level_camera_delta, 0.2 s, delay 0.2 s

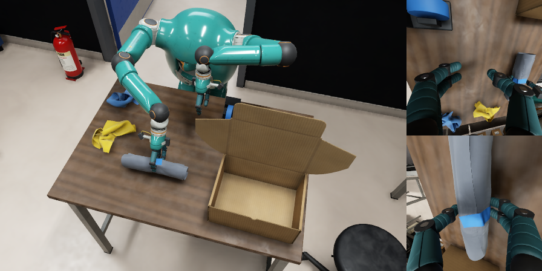R -179 1131 696, -11 92 -38, 23 39 89, 49, tips 0 -34 145, 12 33 147, -12 33 147. L -1 1017 903, -4 98 -20, -26 -21 -94, 47, tips 0 33 145, 12 -31 147, -12 -32 147. Base. Camera 1184, 1 80 60, 100 -1 0

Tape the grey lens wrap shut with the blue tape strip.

R493508470498500501485t500519494i500485496m500483496 L500500500500500500501t500500500i500500500m500500500
